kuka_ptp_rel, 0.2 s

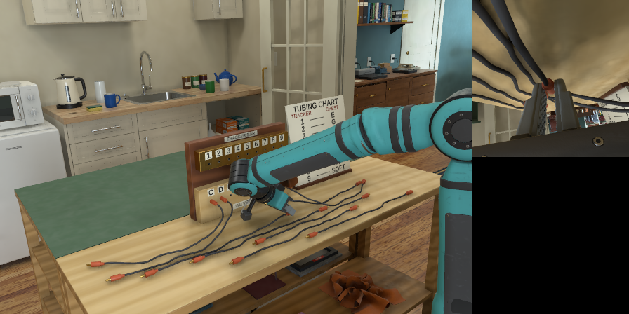R joints 45 -1 117 -46 83 119, 308 -470 33, -64 -37 -67, 50 -86 -1, 11. Base. Camera 610 638 568, -13 -95 -30, -99 14 -4

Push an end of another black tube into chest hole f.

PTP_REL {A1 -1.05, A2 -3.48, A3 0.73, A4 -2.07, A5 -3.78, A6 -6.72}
GRIP(0.0)
